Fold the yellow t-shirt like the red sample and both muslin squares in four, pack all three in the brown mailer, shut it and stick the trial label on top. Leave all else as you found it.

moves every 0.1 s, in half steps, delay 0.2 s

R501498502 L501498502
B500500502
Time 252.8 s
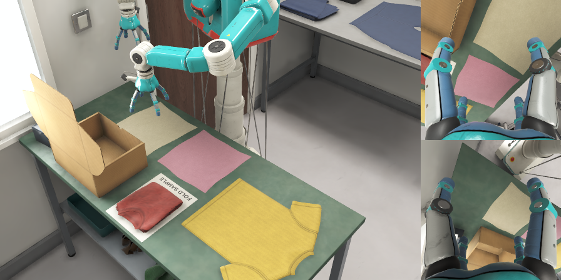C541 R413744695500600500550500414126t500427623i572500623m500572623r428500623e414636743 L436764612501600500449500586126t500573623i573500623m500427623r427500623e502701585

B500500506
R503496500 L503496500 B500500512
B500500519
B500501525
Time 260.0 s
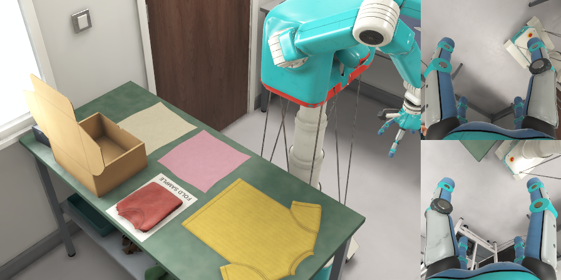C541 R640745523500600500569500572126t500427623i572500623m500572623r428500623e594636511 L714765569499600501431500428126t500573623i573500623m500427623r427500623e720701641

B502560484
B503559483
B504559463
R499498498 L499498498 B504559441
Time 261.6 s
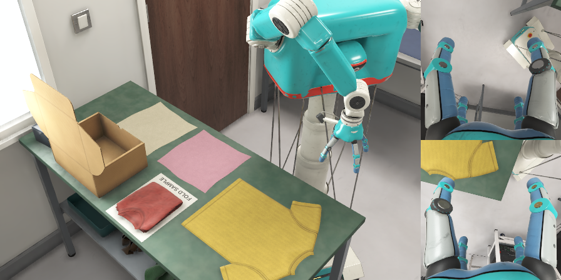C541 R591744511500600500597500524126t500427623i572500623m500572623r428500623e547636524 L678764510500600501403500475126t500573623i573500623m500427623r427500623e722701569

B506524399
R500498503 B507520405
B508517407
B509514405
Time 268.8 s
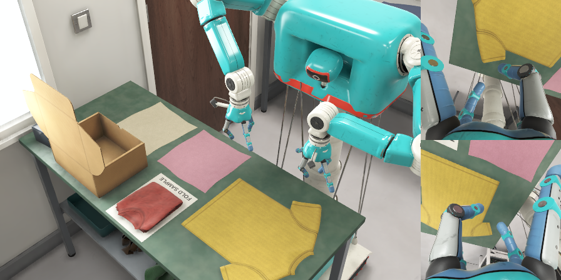C541 R516756552500600500592500540033t500477623i592500612m500523623r408500612e494648595 L573761510500600500408500460034t500524623i596500608m500476623r404500609e632709470

R506504501500478500500 L513496525500478500500
R506506501500478500500 L512494524500478500500
R504506502500480500500 L509494520500480500500
R504504502500480500500 L508496519500482500500
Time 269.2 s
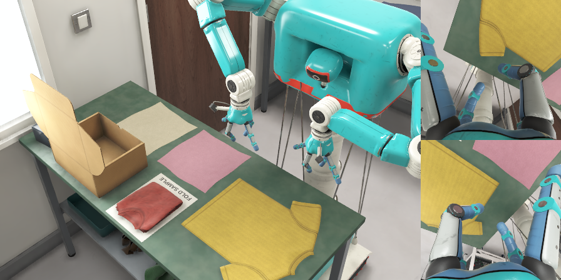C541 R517758552500600500583500555033t500476623i592500612m500523623r408500612e493650595 L575760516500600500417500444034t500524623i596500608m500476623r404500609e631712471

R504502502500482500500 L510496517500482500500
R504502502500486500500 L510496517502484499500
R502502503500488500500 L508496514502488499500
R501502502500488500500 L506498513500490500500
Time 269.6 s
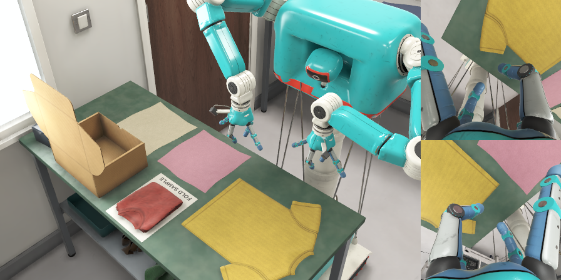C541 R518759552500600500574500567033t500476623i592500612m500523623r408500612e493652594 L577760520500600500426500433034t500524623i596500608m500476623r404500609e630714472

R501500502
L502498503500498500500
hold
hold
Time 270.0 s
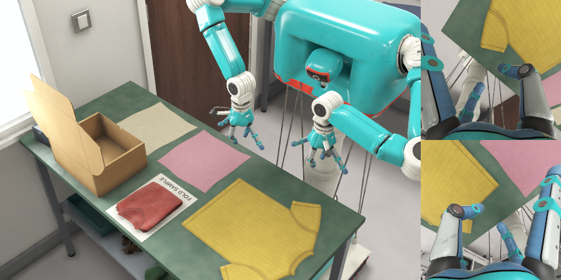C541 R518760552500600500570500571033t500476623i592500612m500523623r408500612e492653594 L578760522500600500430500429034t500524623i596500608m500476623r404500609e630715473

hold
L501496502
R501494502 L502494503
hold
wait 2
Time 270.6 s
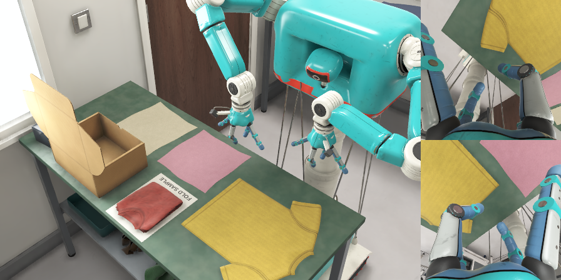C541 R518760552500600500570500571033t500476623i592500612m500523623r408500612e492652594 L578760522500600500430500429034t500524623i596500608m500476623r404500609e630715473

R503500500 L503500500
R503508500e495516503 L503508500e502508499
R501518502e490532507 L501518502e500522500
R500528503e487544509 L501528502e498536501
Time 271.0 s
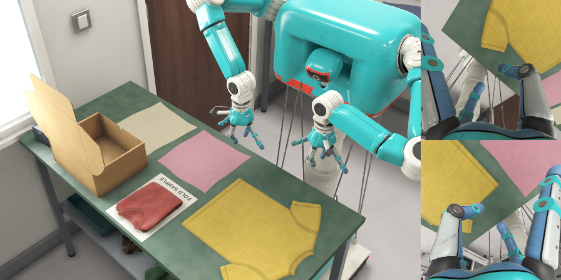C541 R518760552500600500570500571033t500476623i592500612m500523623r408500612e492652594 L578760522500600500430500429034t500524623i596500608m500476623r404500609e630715473

R501538502e489554508 L500538500e501546502
R501548502e487564506 L501548502e502552503
R500550500e488562504 L501550502e502552503
R501546502e490558502 L501546502e502548503
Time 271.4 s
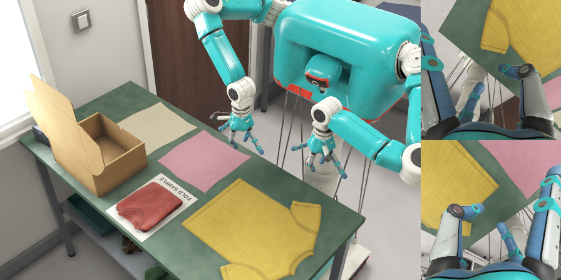C541 R518766553500600500570500571033t500476623i592500612m500523623r408500612e490662596 L578766522500600500430500429034t500524623i596500608m500476623r404500609e630722473

R503538500e491550504 L501540502e501544502
R501532502e493544505 L501532502e500538500
R501532502e493544505 L501532502e499538498
R501536502e493548505 L501536502e500542500
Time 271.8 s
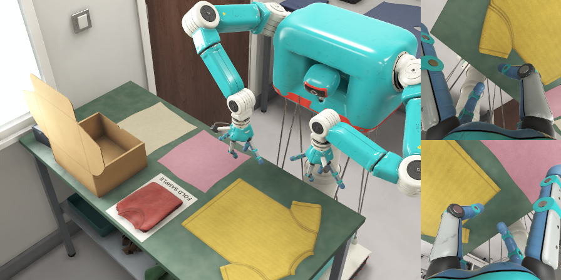C541 R518777552500600500570500571033t500476623i592500612m500523623r408500612e488674597 L578777522500600500430500429034t500524623i596500608m500476623r404500609e630733473

R501540502e492550503 L500538500e500544500
R501540502e491552504 L501538502e500544500
R501536502e492550506 L501536502e500542500
R500536500e492550506 L501536502e500542500
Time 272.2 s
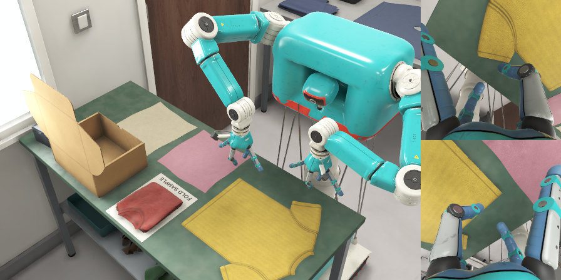C541 R518786553500600500570500571033t500476623i592500612m500523623r408500612e486685597 L578786522500600500430500429034t500524623i596500608m500476623r404500609e630742473

R500536500e492550506 L501536502e500542500
R501536502e492550506 L501536502e500542500
R501532502e492548506 L500534500e499540498
R503534500e490552507 L501536502e499542498
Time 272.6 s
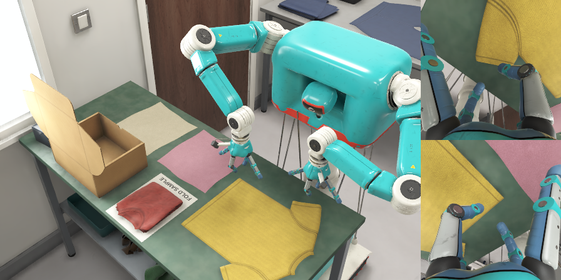C541 R518794552500600500570500571033t500476623i592500612m500523623r408500612e484696599 L578794522500600500430500429034t500524623i596500608m500476623r404500609e630751473

R503536500e489556505 L503536500e499544498
R501534502e487558509 L503534500e497544500
R500528500e486554512 L500526500e496540498
R500516500e488544511 L500516500e496528498
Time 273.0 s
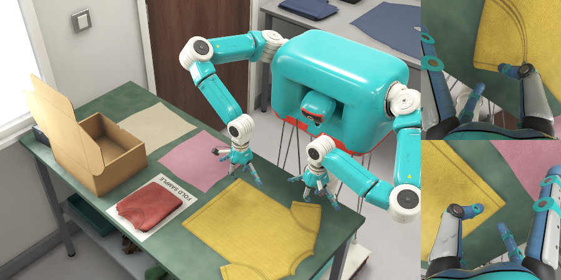C541 R518803552500600500570500571033t500476623i592500612m500523623r408500612e482707600 L578803522500600500430500429034t500524623i596500608m500476623r404500609e630760473

Re490530510
L501498502
hold
hold
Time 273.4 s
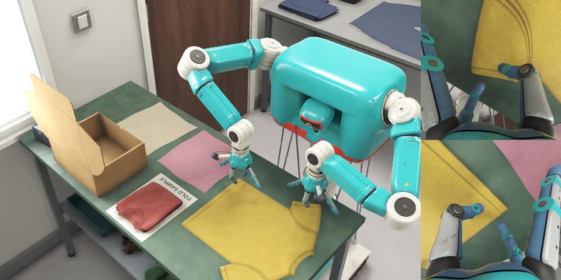C541 R518807552500600500570500571033t500476623i592500612m500523623r408500612e479717602 L578807522500600500430500429034t500524623i596500608m500476623r404500609e629766472

hold
R501500502
R500504503 L506504498
R500510503 L510508493
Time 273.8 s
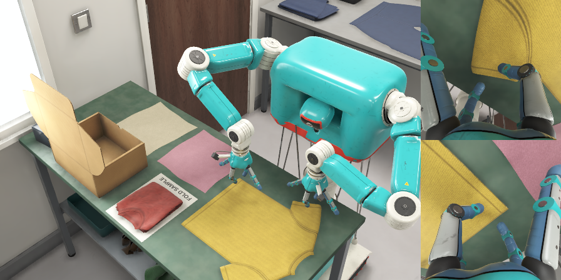C541 R518807552500600500570500571033t500476623i592500612m500523623r408500612e479717602 L578807522500600500430500429034t500524623i596500608m500476623r404500609e629766473

R500514503498500501500 L511512492
R498516504 L511516492
R498518504 L508518494500498500500
R501518502 L506518498
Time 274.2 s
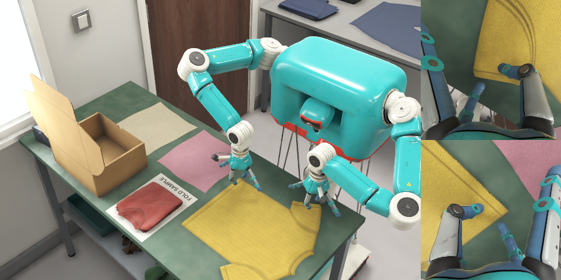C541 R518809553500600500570500571033t500476623i592500612m500523623r408500612e479718602 L580809520500600500430500429034t500524623i596500608m500476623r404500609e632766472

R503516500 L504518499
R501512502 L502516499
R501508502 L500510500
R501508502 L501506502
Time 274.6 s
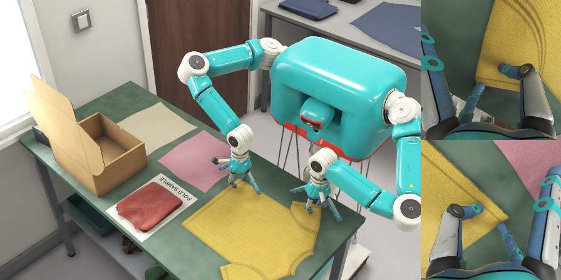C541 R517813553500600500570500571033t500476623i592500612m500523623r408500612e479721601 L581813520500600500431500428034t500524623i596500608m500476623r404500609e635768473

R501506502
R501504502t500499500 Lm500499501
Rm500501501 L500504500
L500502500
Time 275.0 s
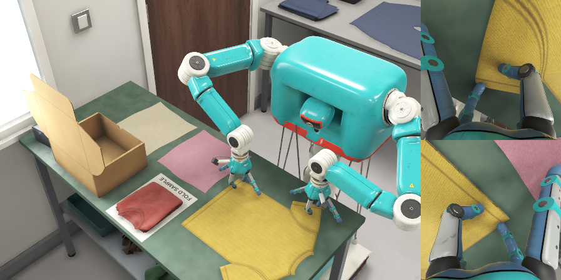C541 R517814553499600499570501571032t500477623i592500612m500523623r408500612e479722601 L581814520500600500431500428033t500524623i596500608m500477622r404500609e635769473

R501502502t500499501m500502501
Rt500499501
Lm500498502
R501504502
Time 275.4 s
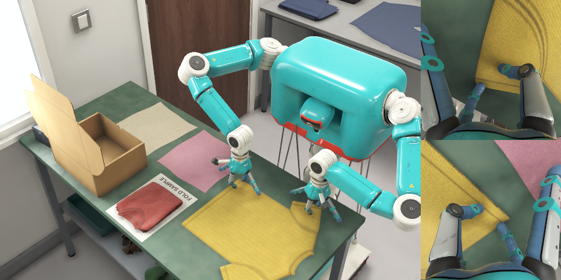C541 R517814553500600499570501571033t500477623i592500612m500523623r408500612e479722601 L581814520500600500431500428033t500523623i596500608m500477622r404500609e635769473

Rt500498501 Lt500501500
Rm500503501
R501502502
Lm500497502
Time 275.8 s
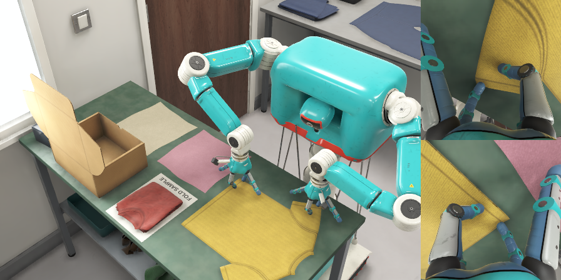C541 R517814553499600499570501571033t500477623i592500612m500523623r408500612e479722601 L581814520500600500431500428033t500524623i596500608m500477623r404500609e635769473

L500502500498500501500t500501501
hold
Lm500496502
hold
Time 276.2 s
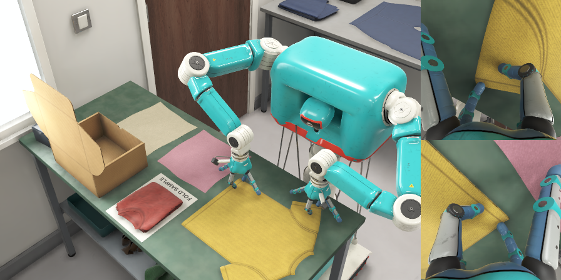C541 R517814553499600499570501571033t500477623i592500612m500523623r408500612e479722601 L581814520500600500430500428033t500524623i596500608m500477623r404500609e635769473

hold
Rt500497501
Lm500496501
Rm500503502 Lt500500499
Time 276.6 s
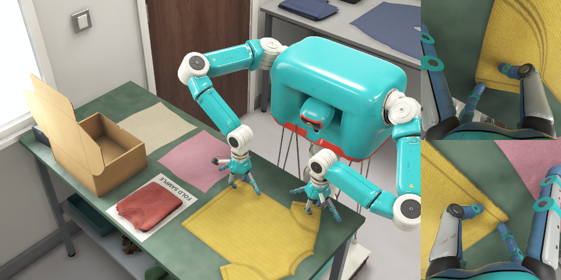C541 R517814553499600499570501571033t500477623i592500612m500523623r408500612e479722601 L581814520500600500430500428033t500524624i596500608m500477623r404500609e635769473

Lm500495501
hold
hold
Rm500504501 Lt500501500m500496501
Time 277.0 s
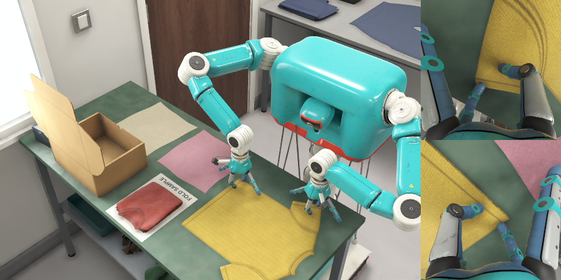C541 R517814553500600499570501571033t500476623i592500612m500523623r408500612e479722601 L581814520500600500430500428034t500524623i596500608m500477623r404500609e635769473

Lt500497499i499500501m500504499
Lt500493498i497500503m500511497r502500502
Rm500504501 Lt500489496i494500505m500517493r505500504
Lt500490496i494500505m500516493r507500506
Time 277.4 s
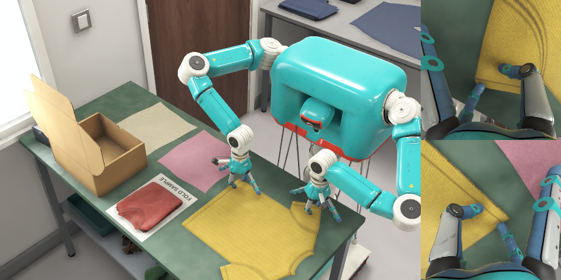C541 R517814553500600500570501571034t500476623i592500612m500523623r408500612e479722601 L581814520500600500430500428034t500524622i596500608m500477622r404500609e635769473

Lt500494498i494500505m500508497r506500505
Lt500500501i495500504m500499502r505500504
Lt500503502i495500504m500494504r504500503
Lt500503503i498500502m500494504r502500501
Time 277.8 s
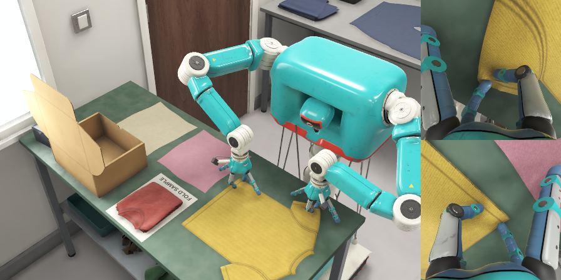C541 R517814553500600499570501571034t500476623i592500612m500524623r408500612e479722601 L581815520500600500431500428006t500513618i590500613m500493616r410500614e635769473

Li501500500r499500499
Li503500498r497500498
Li504500497m500498501r495500496
Rt500501501m500500501 Lt500500501i504500497m500500501r494500495
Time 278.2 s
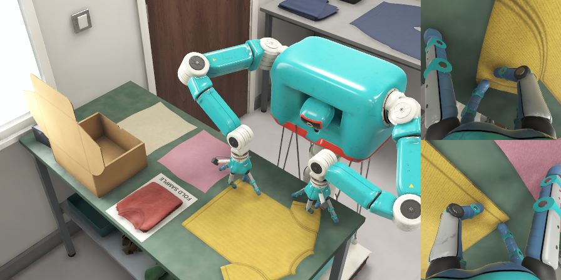C541 R517814553500600499570501571034t500476623i592500612m500524623r408500612e479722601 L581814520500600500430500428014t500515621i587500616m500487620r415500617e635769473

Rt500505500m500496500 L500500500t500491496m500513494
Rm500495500 L501502502t500481488i501500499m500527481r497500498
Rt500506500m500495500 L503502500t500474479i498500501m500535467r499500499
Rt500505500m500495500 L501502502t500478483i496500503m500528473r501500500
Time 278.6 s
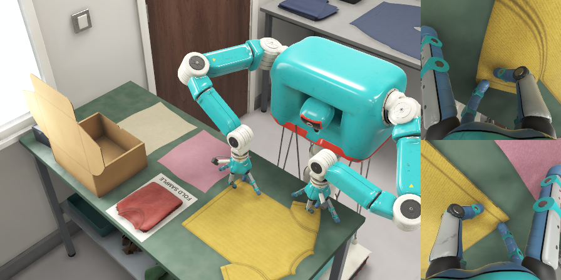C541 R517814553500600499570501571032t500477623i592500612m500523623r408500612e479721601 L581814520500600500431500428011t500513621i591500614m500489620r413500616e635769473

R501504504t500505500m500495500 L500502500t500479484i497500502m500527475r502500502
Rt500505500m500495500 L500502500i498500501r505500503
Rt500504500m500495500 L501504502r506500503
Rt500504500m500496500 Lt500478483m500528474r505500503
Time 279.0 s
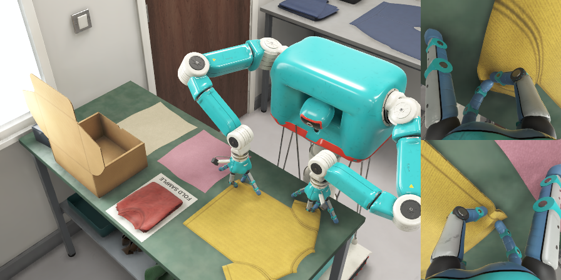C541 R517814553499600499570501571020t500484623i592500612m500517623r408500612e479722601 L581815520500600500430500428000t500507618i586500617m500496616r413500616e635769473

Rt500504500m500496500 Lm500528474r505500503
Rt500504500m500496500 Li503500498r506500503
Rt500504500m500496500 L503504500t500478482m500528474r504500502
Rt500504500m500496500 Lt500477482
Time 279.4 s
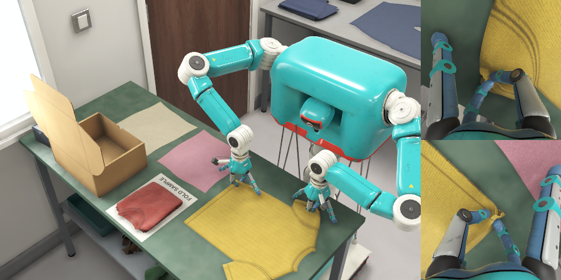C541 R517814553499600499570501571009t500490623i592500612m500512623r408500612e479722601 L580815519499600499431499428000t500507619i581500620m500497616r419500619e635769473

R501502502t500504500m500496500 L501502502r502500501
Rt500501500m500495500 Lm500529473
Rt500498500m500495500
Rt500504498m500494497 L503504500t500477481m500529472
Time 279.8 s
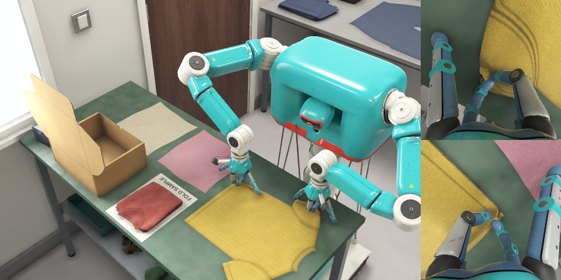C541 R517814553500600499570501571002t500493623i592500612m500509623r408500612e479722601 L581815519499600500430499428000t500507619i581500620m500497617r423500621e635769473

Rt500518489i502500498m500477483r498500498 Lt500476480
Rt500528478i499500501m500465466r501500501
Rt500531472i497500503m500461457r503500503
Rt500531473i496500503r504500503 L501502502
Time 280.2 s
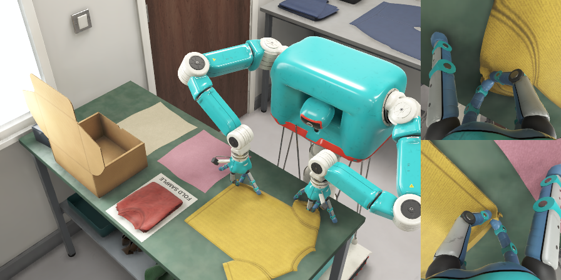C541 R517814553500600499570501571000t500493623i592500612m500507623r408500612e479722601 L581815520499600500430499428000t500507620i582500620m500498617r424500622e635769473

R501504502i496500503m500462458r504500503
Ri496500503r504500503 Lm500529471
Rt500530473i496500503r504500503 L502504499
Ri497500502r503500502
hold
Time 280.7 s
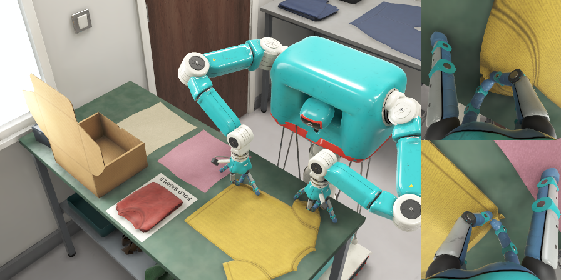C541 R517814553499600499570501571000t500494623i587500616m500507622r413500616e479722601 L581815520499600500430499428000t500507620i582500620m500498617r424500622e635769473

hold
L502502499
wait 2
L500504500
R501502502
hold
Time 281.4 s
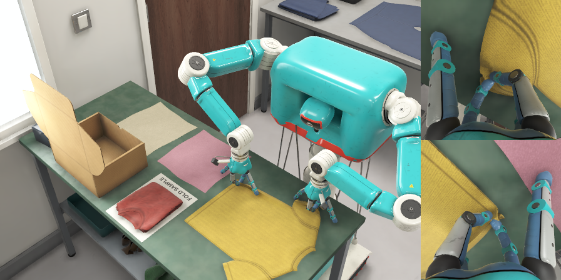C541 R517814553499600499570501571000t500494622i583500619m500507622r417500619e479722601 L581815520499600500430499428000t500506620i582500619m500498617r424500622e635769473

hold
R502496503 L503496500
R503488505502498499500 L504488502
R505482504 L503480505
R506478505 L505474507502502499500e489478491
R509480509502500499500 L507478510503502498500e489472488
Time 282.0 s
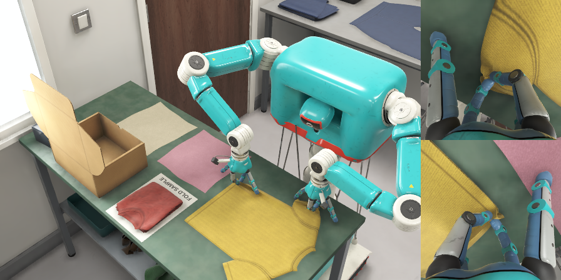C541 R518813553500600500569500572000t500494623i583500619m500507622r417500619e479721602 L581814520500600500431500428000t500507620i582500619m500498617r424500622e635769473

R510486510503500498500 L509484509504500495500e491478491
R511488512503500498500 L510488510505500494500e495488496
R513490515502500496500 L512490514507500493500
R517492517502500496500 L515490514507500493500
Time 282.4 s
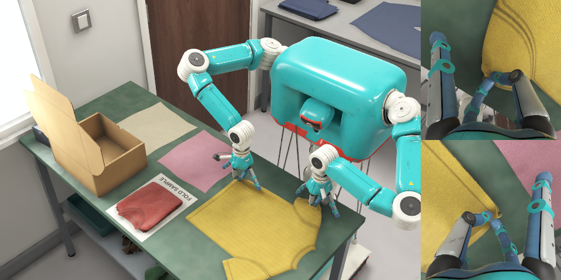C541 R519809555501600502569498572000t500494623i583500619m500507622r417500619e479719602 L583810521502600502430503429000t500507620i582500619m500498617r424500622e633764471

R518494519503500498500 L515492514505500494500
R517494517503500498500 L514494512507500495500
R517496517503500498500 L512496514507500495500
R516496516503500498500 L511496512504500495500t500476479
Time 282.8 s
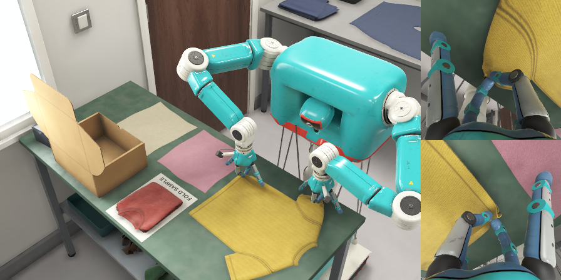C541 R523808559503600504569495572000t500494623i583500619m500507622r417500619e479718603 L585808524507599507431510429000t500507620i583500619m500498617r424500622e633764471

R512498511 L510498510502500496500
R507498507 L505498507502500499500
L502498503
hold
